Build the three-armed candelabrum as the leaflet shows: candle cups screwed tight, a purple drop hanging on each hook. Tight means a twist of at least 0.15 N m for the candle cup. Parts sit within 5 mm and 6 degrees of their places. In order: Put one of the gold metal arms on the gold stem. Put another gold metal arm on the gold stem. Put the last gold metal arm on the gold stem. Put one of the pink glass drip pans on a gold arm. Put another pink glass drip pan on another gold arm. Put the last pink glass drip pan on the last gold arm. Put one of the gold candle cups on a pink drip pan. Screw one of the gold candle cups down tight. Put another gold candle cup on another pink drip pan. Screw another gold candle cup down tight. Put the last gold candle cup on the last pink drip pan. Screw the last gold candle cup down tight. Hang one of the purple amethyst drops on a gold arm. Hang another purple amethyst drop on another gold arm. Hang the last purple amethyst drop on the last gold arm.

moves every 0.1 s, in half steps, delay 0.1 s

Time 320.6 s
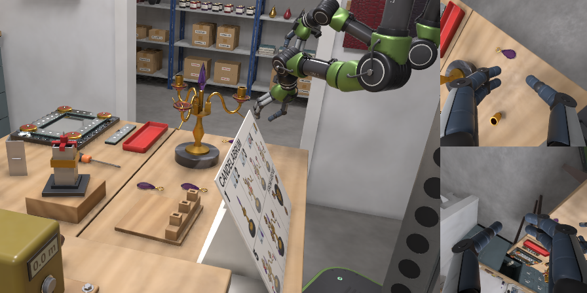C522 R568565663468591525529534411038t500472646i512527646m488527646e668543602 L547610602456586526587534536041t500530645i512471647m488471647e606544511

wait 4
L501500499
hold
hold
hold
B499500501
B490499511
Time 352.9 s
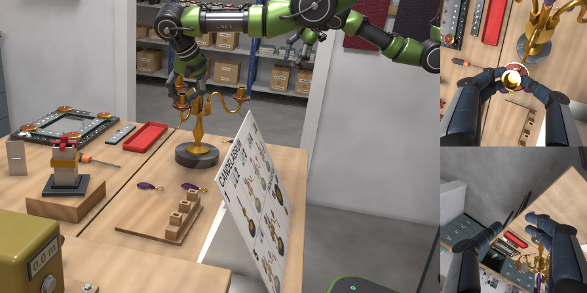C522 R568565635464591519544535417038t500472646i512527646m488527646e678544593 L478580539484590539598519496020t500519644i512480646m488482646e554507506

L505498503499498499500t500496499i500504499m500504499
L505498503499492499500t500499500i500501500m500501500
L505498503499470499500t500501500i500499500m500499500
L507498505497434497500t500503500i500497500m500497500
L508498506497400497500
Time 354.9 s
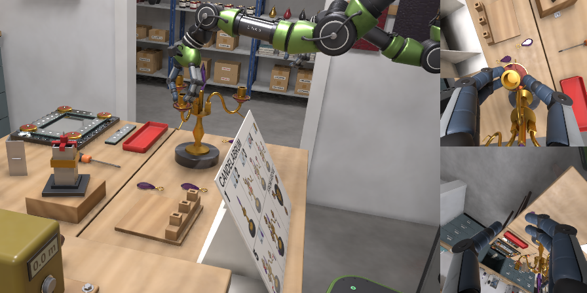C522 R568565635464591519544534417038t500472646i512527646m488527646e678544593 L477580540498593463417519553031t500525646i512477647m488477647e574523519

L504498499
hold
Lt500497500i500504500m500504500
Lt500495500i500505500m500506500
L503498500500502500500t500495500i500505500
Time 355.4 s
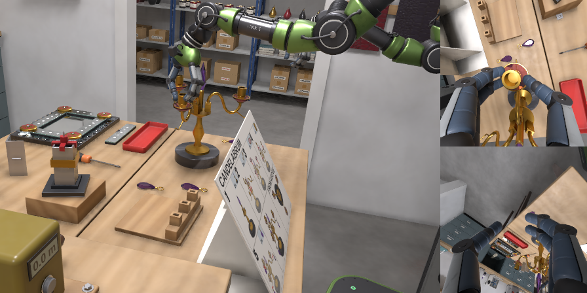C522 R568565635464591519544534417038t500472646i512527646m488527646e678544593 L477580540498593463417519552026t500522646i512479647m488479647e574523519

L503498500500508500500t500495500i500500499m500505500
L504498499500518500500t500498499i500502499m500502499
L507498499501554501500t500495498i500505498m500504498
L509498498501596501500t500495497i500507498m500505498
L510498496501628504500
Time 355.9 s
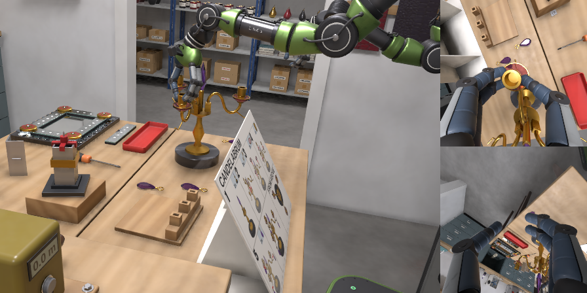C522 R568565635464591519544534417038t500472646i512527646m488527646e678544593 L478580540485593466440519578021t500520645i512480646m488482646e577527516

L510498496501644504500t500494498
L507498496503648506500t500493498i500506498m500505498
L504498496504648504500t500492497i500507498
L503498495504648504500m500506498
L503498495503648503500t500492498
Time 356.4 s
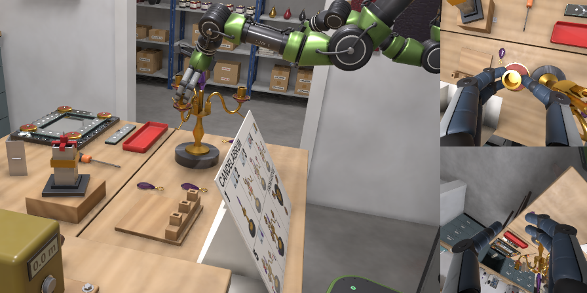C522 R568565635464591519544534417038t500472646i512527646m488527646e678544593 L478580539461592494528518594020t500519644i512481646m488483646e579530507

L502498493503648503500
L500498494501648501500
L500498494501644501500
L500498494500636500500
L503498497500606500500
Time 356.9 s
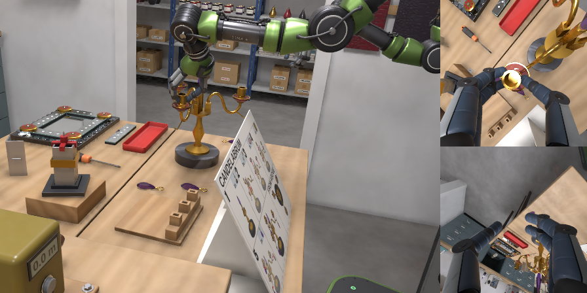C522 R568565635464591519544535417038t500472646i512527646m488527646e678543593 L478580539474591533595519523020t500519645i512480646m488482646e561515505

L506496497499564499500
hold
hold
L507498502
hold
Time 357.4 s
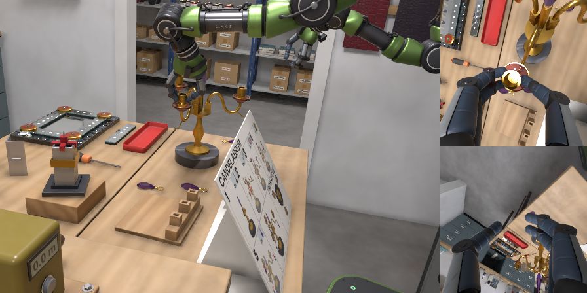C522 R568565635464591519544535417038t500472646i512527646m488527646e678544593 L478580539484591539598519496020t500519645i512480646m488482646e554507506

hold
L505498503499494499500t500495499i500505499m500505499
L505498503499482499500t500499500i500502500m500501500
L507498505499448499500t500501500i500499500m500499500
L507500505497412497500t500502500i500498500m500498500
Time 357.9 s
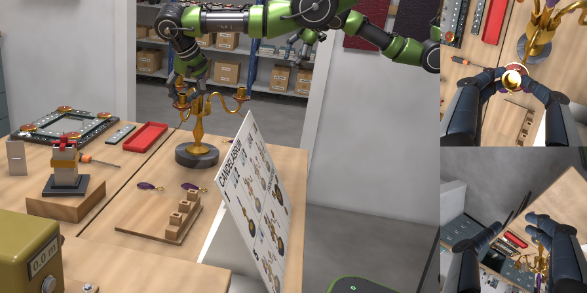C522 R568565635464591519544534417038t500472646i512527646m488527646e678544593 L478580539481591538598518505022t500520645i512480647m488481647e556510506

L508498506497386497500t500503500i500497500m500497500
L508496506497376497500i500497500
L508496506500372497500i500499500
L507498507500372497500m500499500
L504498507500372497500m500499500
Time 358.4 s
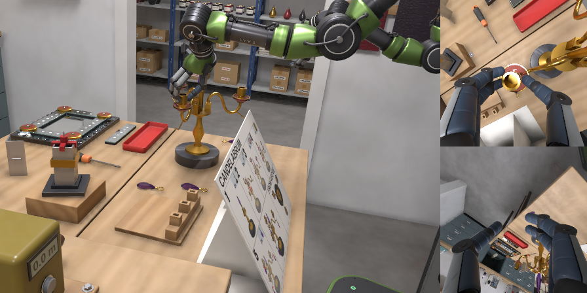C522 R568565635464591519544534417038t500472646i512527646m488527646e678544593 L478580539462592509560517578028t500523645i512477647m488478647e574526506

L501498507500374497500t500501500i500499500
L500498506499374499500m500499500
L500498506499374499500t500502500
L500498506499372499500m500499500
L497498505500372500500
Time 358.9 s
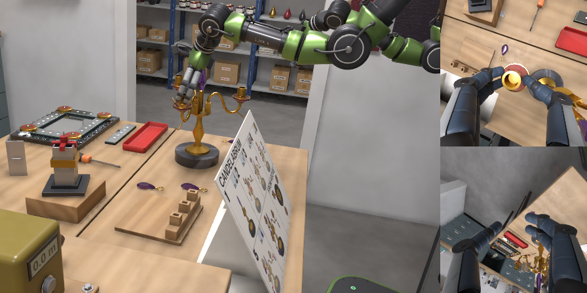C522 R568565635464591519544534417038t500472646i512527646m488527646e678544593 L478580540473593475475518595030t500524645i512477647m488477647e580529511

L496498504500372500500
L494496503497380500500
L497496503499414501500
L501496501499454501500
hold
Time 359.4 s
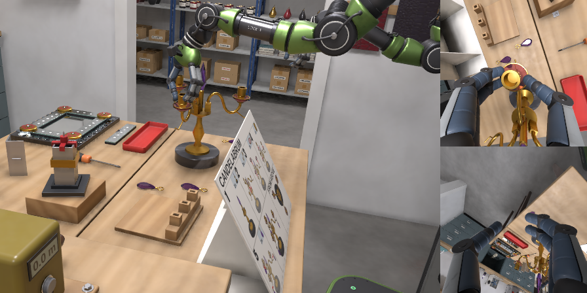C522 R568565635464591519544534417038t500472646i512527646m488527646e678544593 L477580540497593463418519553031t500525645i512476647m488477647e574523519

hold
hold
hold
hold
Lt500497500i500504500m500505500
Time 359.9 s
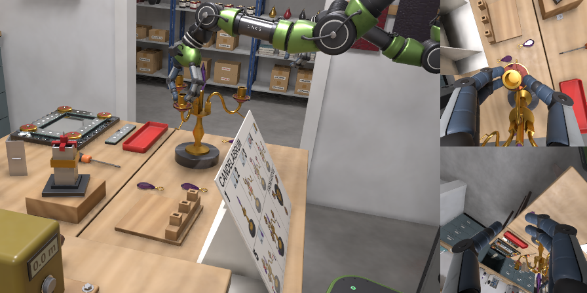C522 R568565635464591519544534417038t500472646i512527646m488527646e678544593 L478580540497593462417519552031t500525645i512476647m488477647e574523519

L501498499500504500500t500496500i500505500
L503498500500508500500t500496500i500505500m500505500
L504498499500522500500t500496501i500501500m500504500
L507498499501560501500t500496501i500499500m500503500
L509500498501600501500t500498499i500503499m500502499
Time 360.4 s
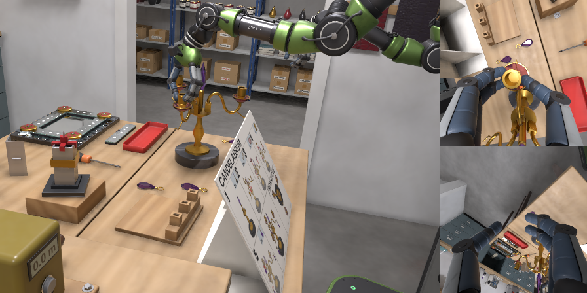C522 R568565635464591519544534417038t500472646i512527646m488527646e678544593 L478580540493593463424519562023t500520646i512479647m488482647e576525517

L510500496503630503500t500495497i500507498m500504498
L509498495501642504500t500492496i500510497m500507497
L506498495504648504500
L504498496504648504500t500492497
L503498495503650503500
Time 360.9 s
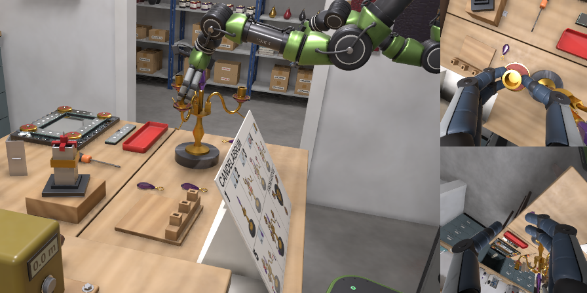C522 R568565635464591519544534417038t500472646i512527646m488527646e678544593 L478580539462592491520518596020t500519644i512481646m488483646e581530508

L503498495503648503500
L503498495503648503500
L503498495501648501500
L500498494501642501500
L500498494500636500500
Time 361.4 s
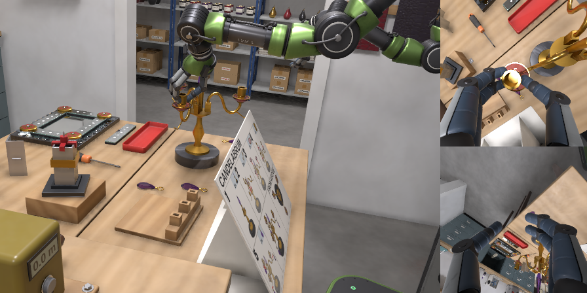C522 R568565635464591519544535417038t500472646i512527646m488527646e678543593 L478580539468591527590519539020t500519644i512481646m488483646e565519505

L503496497501602499500
L507496499500560497500
hold
hold
hold
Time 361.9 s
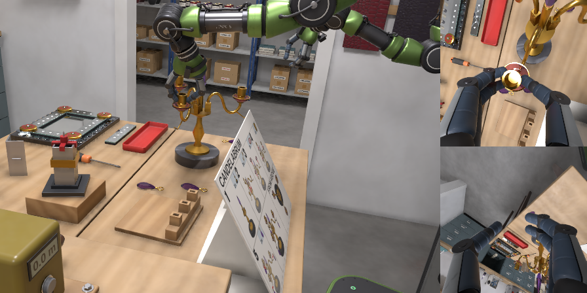C522 R568565635464591519544534417038t500472646i512527646m488527646e678544593 L478580539484590540598519496020t500519644i512481646m488483646e554507506

L507498502497500500500
hold
hold
L505498503499494499500t500495499i500505499m500504499
L505498503499482499500t500499500i500501500m500501500
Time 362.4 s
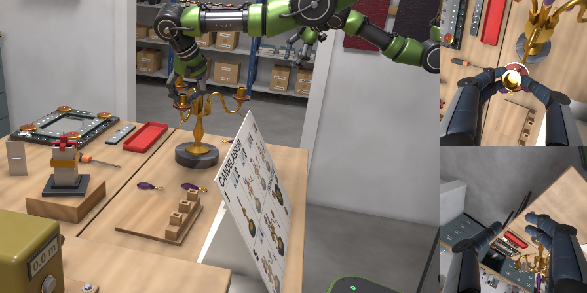C522 R568565635464591519544535417038t500472646i512527646m488527646e678544593 L478580539484591539598519496020t500519644i512481646m488483646e554507506

L507498505499448499500t500501500i500499500m500499500
L508498506499412499500t500502500i500497500m500498500
L508498506497386497500t500502500m500498500
L508496506499376496500t500502500
L507496507500372497500
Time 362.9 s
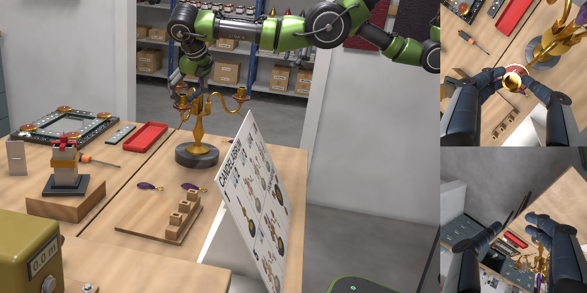C522 R568565635464591519544534417038t500472646i512527646m488527646e678544593 L478580539467592523584518551026t500522645i512478647m488480646e567521505

L507498507500372497500t500500499
L504498507500372497500t500499500
L503498506500372497500t500499500m500501499
L500498506499372499500
L500498506499374499500
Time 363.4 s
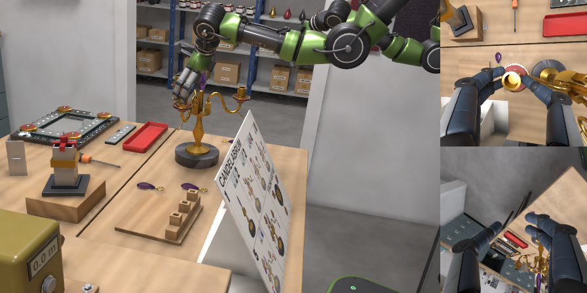C522 R568565635464591519544535417038t500472646i512527646m488527646e678544593 L478580539465593487510517598026t500522644i512478647m488480646e580530508

L497498505499374499500
L497498505497374500500
L496498504497372500500m500499500
L494496503497380500500t500502501i500499500m500498501
L496496501499414501500m500497501
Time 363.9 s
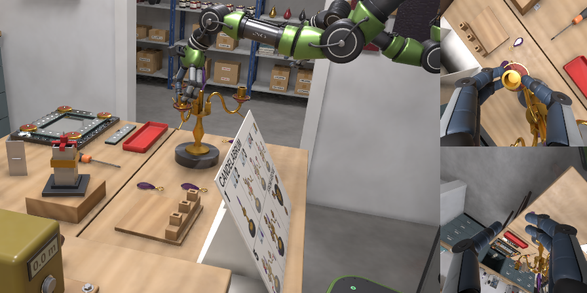C522 R568565635464591519544534417038t500472646i512527646m488527646e678544593 L478580540491593464429519568026t500522645i512478647m488479646e576526516

L499496501499454501500t500502501
Lt500502500
Lt500501500
hold
hold
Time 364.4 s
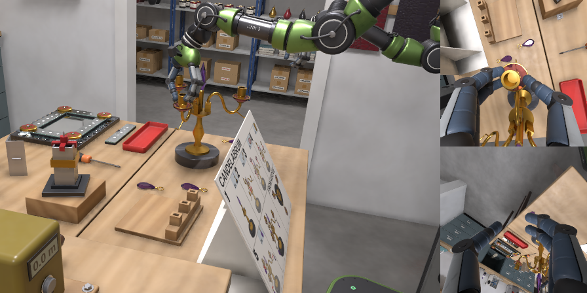C522 R568565635464591519544535417038t500472646i512527646m488527646e678544593 L477580540498593462417519552030t500524645i512477647m488477647e574523519

Lt500496500i500505500m500505500
L503498500500502500500
L503498500501508501500t500496500i500505500m500505500
L504498499501522501500t500496500i500499500m500504500
L507498499501560501500t500498499i500503499m500502499
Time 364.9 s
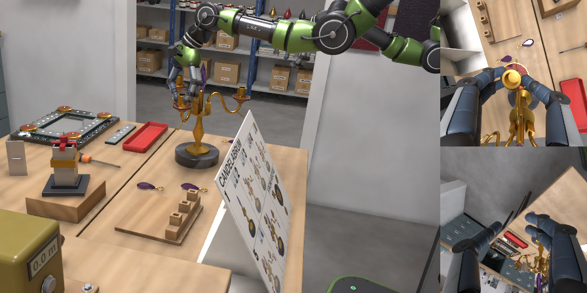C522 R568565635464591519544534417038t500472646i512527646m488527646e678544593 L477580540496593463419519556023t500520645i512479647m488482647e574524518

L509498498500600503500t500495498i500506498m500503499
L510498496501630504500t500495498i500507498
L509498495501644504500t500494498i500507498m500504499
L506498495503648503500t500493498
L506498495503648503500t500492497i500507497m500505498
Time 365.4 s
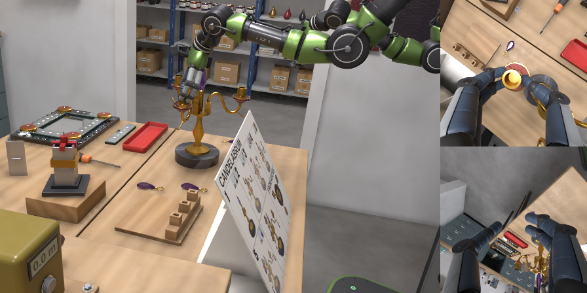C522 R568565635464591519544534417038t500472646i512527646m488527646e678544593 L478580539466592483500518598021t500519645i512480647m488483646e581530510

L503498495503648503500
L503498495503648503500t500492497i500508497m500506498
L502498493504648502500
L502498493503648500500
L502498493503642500500
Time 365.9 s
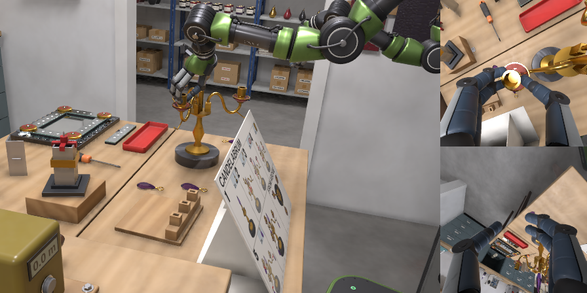C522 R568565635464591519544535417038t500472646i512527646m488527646e678543593 L478580539464591520580518557020t500518644i512480646m488483646e570523505

L500498494501636501500
L503496497500602500500
L506496500499560499500
hold
hold
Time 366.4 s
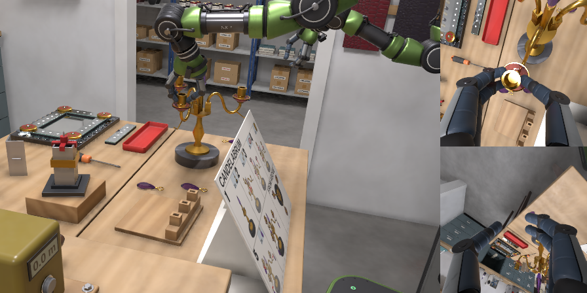C522 R567565635464591519544534417038t500472646i512527646m488527646e678544593 L478580539484591539598519497020t500518644i512480646m488483646e554507506

hold
L507498502
L504496502500500500500
hold
hold
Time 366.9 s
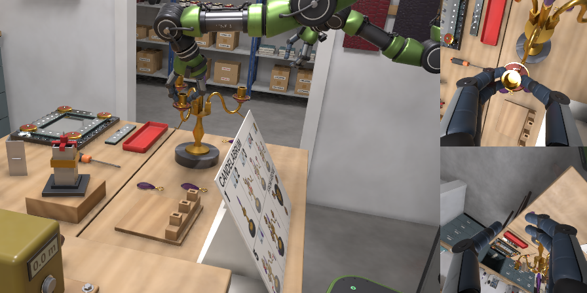C522 R568565635464591519544535417038t500472646i512527646m488527646e678544593 L478580539484591540598519496020t500518644i512480646m488483646e553506506

hold
hold
L507498502497494500500t500495499i500506499m500505499
L507498502497482500500t500499500i500502500m500501500
L508500503499448499500t500501500i500499500m500499500
L508500506497412497500t500502500i500498500m500498500
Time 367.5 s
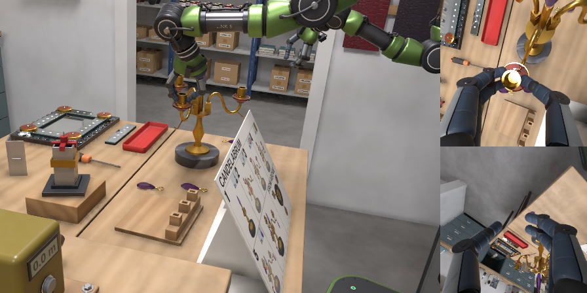C522 R568565635464591519544535417038t500472646i512527646m488527646e678544593 L478580539482591538598519501021t500519645i512480647m488482646e556510506

L510500508499386496500t500502500i500497500m500498500
L508496506499376496500
L508496506500372497500i500499500
L505496506500372497500m500500499
L504498507500372497500
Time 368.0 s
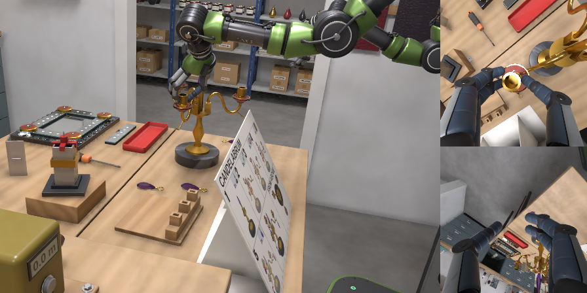C522 R568565635464591519544534417038t500472646i512527646m488527646e678544593 L478580539463592512567517572026t500521645i512477647m488479647e574526506

L501498507500374497500
L501498507499374499500
L500498506499372499500
L498498507499372499500m500499501
L497498505500372500500t500501500
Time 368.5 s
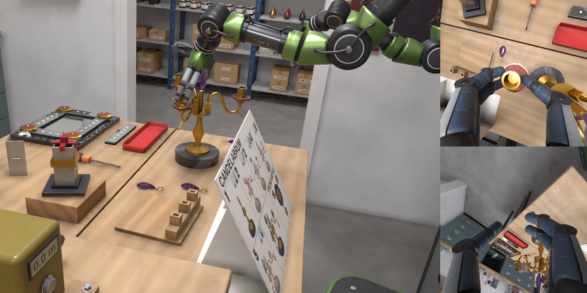C522 R568565635464591519544534417038t500472646i512527646m488527646e678544593 L478580540470593478483518597026t500521645i512477647m488479646e580529511

L496498504497374500500t500502501m500498501
L496496501497380500500i500499500
L496496501499414501500t500502501
hold
Lt500501500
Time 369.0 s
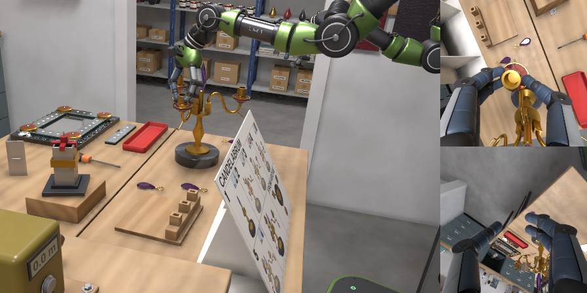C522 R568565635464591519544534417038t500472646i512527646m488527646e678544593 L477580540497593463419519555030t500524646i512477647m488477647e574523518

hold
hold
hold
hold
Lt500495500i500504500m500504500
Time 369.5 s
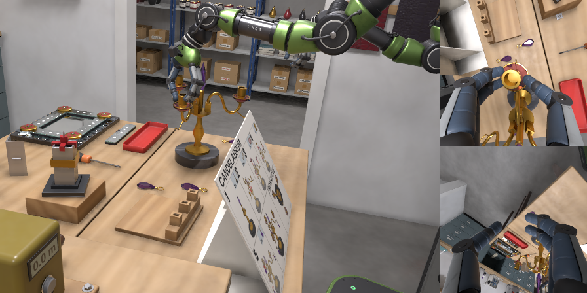C522 R568565635464591519544534417038t500472646i512527646m488527646e678544593 L477580540497593463417519553030t500524646i512476647m488477647e574523519

L503498500500502500500i500505500m500505500
L504498499500508500500t500495500i500505500m500505500
L504498499500520500500t500499500i500501500m500501500
L506498497500560500500t500497499i500503499m500502499
L509498498501600501500t500493497i500505498m500504498
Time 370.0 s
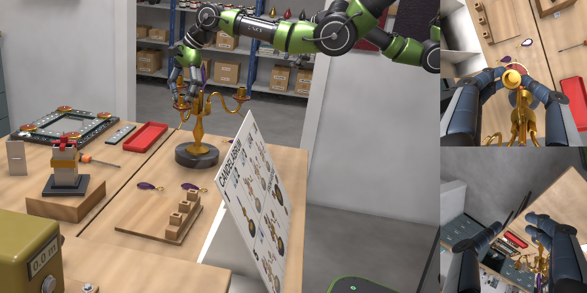C522 R568565635464591519544534417038t500472646i512527646m488527646e678544593 L478580540493593463424519562023t500520646i512479647m488481647e576525517

L510498496501632504500t500492497i500507498m500505498
L510498496503644506500t500491497i500507498
L506498495503648506500t500492497m500505498
L506498495503648503500t500491497i500507498m500506498
L503498495503648503500
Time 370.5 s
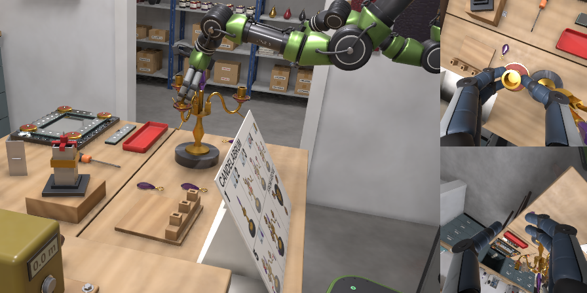C522 R568565635464591519544534417038t500472646i512527646m488527646e678544593 L478580540462592491520518596020t500518645i512480646m488482646e581530508

L503496495503648503500i500508498
L502498493503648503500
L502498493501648501500
L500498494501642501500
L500498494500636500500
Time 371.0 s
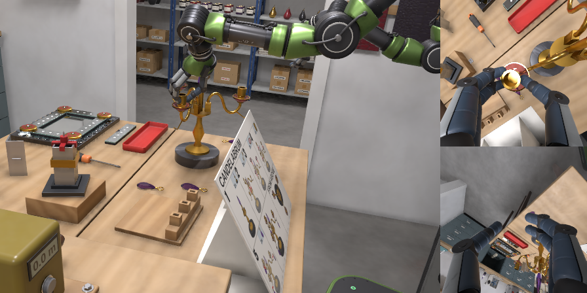C522 R568565635464591519544535417038t500472646i512527646m488527646e678543593 L478581539468591527590519539020t500518645i512480647m488482646e565519505

L503496497501602499500
L506496497500560497500
hold
hold
L507496502497502500500
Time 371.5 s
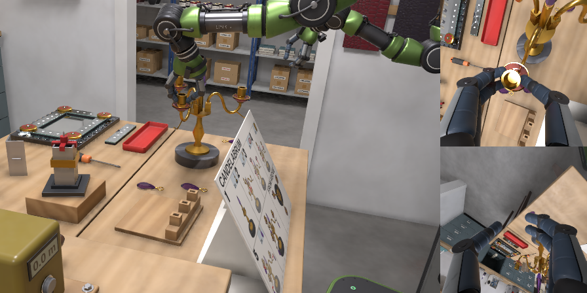C522 R568565635464591519544534417038t500472646i512527646m488527646e678544593 L478580539484591539598519496020t500518645i512480647m488482646e554506506

hold
L505498503
Lt500494498i500507498m500505499
L505498503500494500500t500498499i500502499m500502499
L505498503499484499500t500501500i500499500m500499500
L507498505499452499500t500502500i500498500m500498500
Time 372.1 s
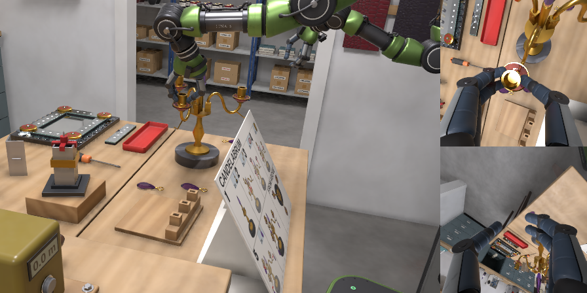C522 R568565635464591519544535417038t500472646i512527646m488527646e678544593 L478580539484591539598519497021t500519645i512479647m488481646e554507506

L507498505499416499500t500503500i500497500m500497500
L508498506499388499500
L508496506500376497500t500502500
L508496506500374497500t500502500
L507496507500374497500m500499500
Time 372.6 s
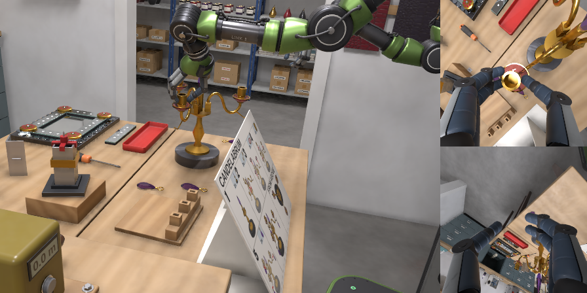C522 R568565635464591519544534417038t500472646i512527646m488527646e678544593 L478580540464592517575518564028t500522645i512476647m488478646e571524505

L504498507500372497500t500502501
L501498507500372497500m500499501
L501498507501372499500
L500498506501374499500
L500498506499374499500
